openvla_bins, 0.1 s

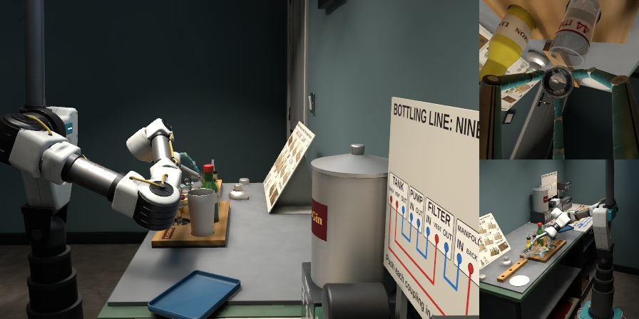R -153 73 1581, 50 41 77, -77 -19 60, 51, tips 0 -34 198, 28 14 198, -28 14 198. Base. Camera 481, -2 -98 -19

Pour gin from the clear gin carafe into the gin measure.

128 128 128 128 128 128 53 128 128 128 128 128 128 128 128 128 128 128 128
